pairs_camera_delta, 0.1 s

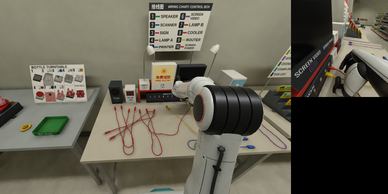R 334 29 893, 0 37 93, 100 -1 1, 16, tips 24 40 155, 25 93 157, 9 62 104, -14 57 94, -31 56 84. Base. Head -3 37. Camera 622, 0 -80 -60

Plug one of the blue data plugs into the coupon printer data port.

position x=+18 y=+2 z=-24 rotation rx=+0.5 ry=-0.3 rz=+0.6 grip=-1 thumb thumb_x=+0 thumb_y=+1 thumb_z=+0 index index_x=+0 index_y=-1 index_z=+0 middle middle_x=+0 middle_y=+0 middle_z=+1 ring ring_x=+0 ring_y=+0 ring_z=+0 little little_x=+1 little_y=-1 little_z=+0 | base forward=+0 left=+0 turn_left=+0.0
